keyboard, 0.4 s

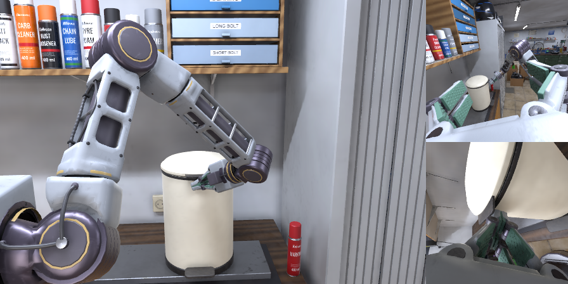R -40 336 946, -62 45 64, 31 89 -33, 0. L -578 -22 727, 97 8 23, 24 -23 -94, 112. Camera 709, 0 22 98, 100 1 0

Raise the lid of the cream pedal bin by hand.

R> a1 r67 w21 i1 e3 j1 L> s1
